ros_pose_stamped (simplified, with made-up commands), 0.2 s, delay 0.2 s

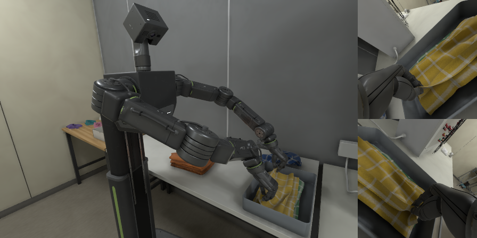R 532 71 61, -12 8 -99, 97 -20 -13, 0, tips 14 36 104, 18 45 106, 2 38 105, -11 39 102, -23 40 92. L 580 300 58, -14 3 -99, -96 23 14, 0, tips 14 -38 103, 18 -44 106, 4 -38 105, -11 -38 102, -23 -40 91. Base. Camera 511 -588 547, -45 86 -25, 89 45 -6
right_pose: {position: {x: 0.5322, y: 0.0709, z: 0.0610}, orientation: {x: -0.774, y: -0.630, z: 0.023, w: 0.068}}
right_gripper: {position: 0.0000}
right_thumb: {thumb_x: 0.0144, thumb_y: 0.0357, thumb_z: 0.1040}
right_index: {index_x: 0.0184, index_y: 0.0450, index_z: 0.1064}
right_middle: {middle_x: 0.0024, middle_y: 0.0377, middle_z: 0.1048}
right_ring: {ring_x: -0.0108, ring_y: 0.0386, ring_z: 0.1017}
right_little: {little_x: -0.0231, little_y: 0.0397, little_z: 0.0921}
left_pose: {position: {x: 0.5803, y: 0.3004, z: 0.0581}, orientation: {x: 0.618, y: -0.783, z: -0.054, w: 0.044}}
left_gripper: {position: 0.0000}
left_thumb: {thumb_x: 0.0141, thumb_y: -0.0383, thumb_z: 0.1032}
left_index: {index_x: 0.0185, index_y: -0.0441, index_z: 0.1061}
left_middle: {middle_x: 0.0038, middle_y: -0.0375, middle_z: 0.1048}
left_ring: {ring_x: -0.0108, ring_y: -0.0381, ring_z: 0.1017}
left_little: {little_x: -0.0228, little_y: -0.0400, little_z: 0.0913}
base: {forward: 0.0000, left: 0.0000, turn_left: 0.000}

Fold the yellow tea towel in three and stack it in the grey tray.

right_pose: {position: {x: 0.5425, y: 0.0679, z: 0.0864}, orientation: {x: -0.774, y: -0.631, z: 0.009, w: 0.051}}
right_thumb: {thumb_x: 0.0169, thumb_y: 0.0621, thumb_z: 0.0884}
right_index: {index_x: 0.0156, index_y: 0.0236, index_z: 0.0964}
right_middle: {middle_x: 0.0047, middle_y: 0.0304, middle_z: 0.0999}
right_ring: {ring_x: -0.0108, ring_y: 0.0394, ring_z: 0.1017}
right_little: {little_x: -0.0236, little_y: 0.0405, little_z: 0.0920}
left_pose: {position: {x: 0.5929, y: 0.2979, z: 0.0832}, orientation: {x: 0.619, y: -0.784, z: -0.035, w: 0.026}}
left_gripper: {position: 0.0005}
left_thumb: {thumb_x: 0.0165, thumb_y: -0.0630, thumb_z: 0.0893}
left_index: {index_x: 0.0156, index_y: -0.0246, index_z: 0.0974}
left_middle: {middle_x: 0.0048, middle_y: -0.0293, middle_z: 0.1000}
left_ring: {ring_x: -0.0107, ring_y: -0.0380, ring_z: 0.1016}
